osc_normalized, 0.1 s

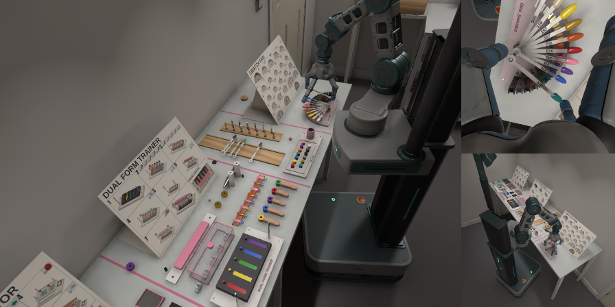R 194 -330 878, 0 0 -100, 73 -69 0, 132, tips 0 -75 157, 121 0 141, 0 77 157, -120 0 141. Base. Camera 405 1003 1721, 15 -72 -68, -99 -11 -10

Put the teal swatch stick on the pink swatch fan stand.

[0.000, -0.001, -0.007, 0.000, 0.000, 0.000, -0.62, 0.000, 0.000, 0.000, 0.000, 0.000, 0.000, 0.000, 0.000, 0.000, 0.000, 0.000, 0.000, 0.000, 0.000, 0.000]
